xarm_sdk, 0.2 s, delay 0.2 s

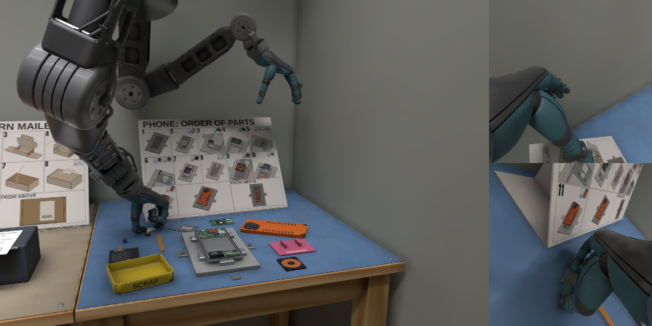R 30 150 -3, 2 1 -100, 86 51 2, 12, tips 18 28 107, 18 64 109, 7 45 63, -10 43 56. L 402 220 328, 0 0 -100, -100 0 0, 96, tips 15 12 123, 21 -106 124, 4 -106 125, -13 -107 122. Base. Camera -23 -805 368, 30 93 -20, 95 -30 1
right.set_servo_cartesian([29.8, 150.1, -2.7, 178.9, -0.1, 120.6])
right.set_gripper_position(106)
right.move_thumb(17.8, 27.5, 107.1)
right.move_index(18.3, 63.9, 108.7)
right.move_middle(6.6, 45.1, 63.0)
right.move_ring(-9.8, 43.0, 55.6)
left.set_servo_cartesian([401.7, 220.0, 327.7, 180.0, 0.0, -90.0])
left.set_gripper_position(850)
left.move_thumb(15.0, 12.0, 123.1)
left.move_index(21.1, -105.7, 124.2)
left.move_middle(4.0, -106.2, 125.3)
left.move_ring(-12.6, -106.9, 121.5)
base.move(0.0, 0.0, 0.0)

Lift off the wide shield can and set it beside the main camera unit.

right.set_servo_cartesian([30.7, 149.7, -5.5, 178.9, 0.0, 120.5])
right.set_gripper_position(200)
right.move_thumb(17.2, 21.0, 106.9)
right.move_index(16.4, 72.7, 108.0)
right.move_middle(6.6, 44.6, 68.5)
right.move_ring(-9.8, 41.5, 60.1)
left.set_servo_cartesian([401.9, 220.4, 328.2, 180.0, 0.0, -90.0])
